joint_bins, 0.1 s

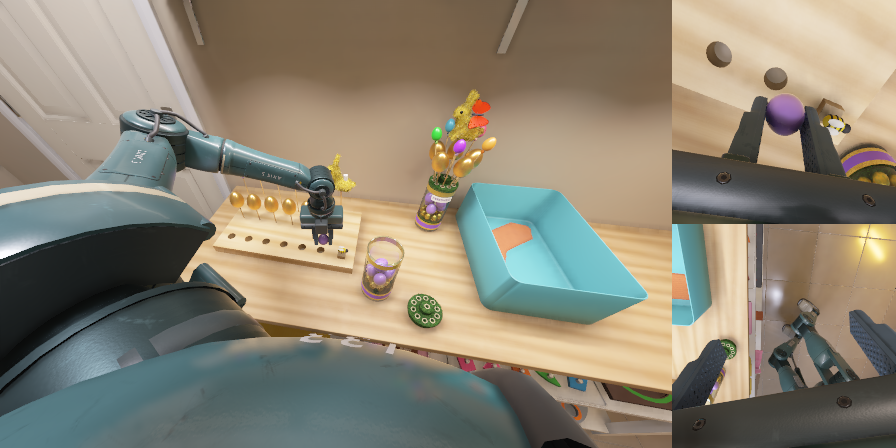R joints 154 57 -132 90 -60 105 -111, 409 -377 484, -1 0 -100, -70 -72 1, 110. L joints 85 65 -112 104 -100 65 -101, 414 337 91, 1 1 -100, 60 -80 0, 30. Torso joints 435. Base. Head 37 46. Camera 94 49 604, 56 42 -72, 60 -80 0

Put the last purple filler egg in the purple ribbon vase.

128 128 128 128 128 128 128 255 134 125 132 133 132 137 127 62 128 128 128 128 128 128
